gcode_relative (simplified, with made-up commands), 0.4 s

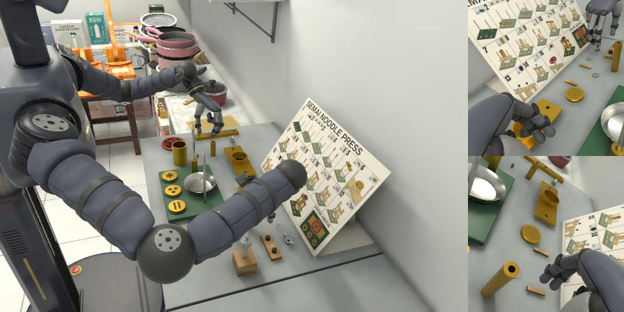R 557 -266 92, 0 0 -100, 29 96 0, 62, tips 15 8 125, 24 85 126, 6 85 126, -10 40 66, -21 39 60. L 486 108 133, -24 -36 -90, -81 58 -2, 34, tips 15 -23 125, 23 -71 126, 6 -71 126, -10 -41 65, -21 -39 59. Base. Camera 224 -850 726, 29 76 -57, 94 -34 4

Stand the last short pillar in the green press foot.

T1 G91 G1 X0.0 Y0.0 Z0.0 A0.0 B0.0 C0.0 S62.4
T2 G91 G1 X30.3 Y35.5 Z-26.0 A-1.1 B2.0 C9.4 S33.9
